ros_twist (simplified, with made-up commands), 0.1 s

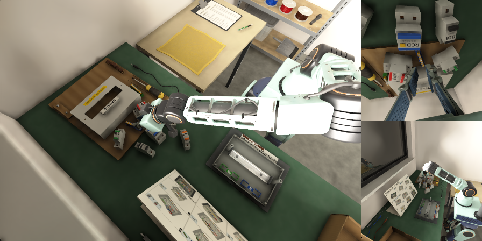R 534 -417 111, 16 -55 -82, 96 28 0, 23. Base. Camera 674 -131 755, -36 -23 -91, -63 77 6

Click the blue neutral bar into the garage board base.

twist: {linear: {x: 0.008, y: -0.038, z: -0.136}, angular: {x: 0.00, y: 0.00, z: 0.00}}
gripper: {position: 0.023}
cmd_vel: {linear: {x: 0.000, y: 0.000}, angular: {z: 0.00}}
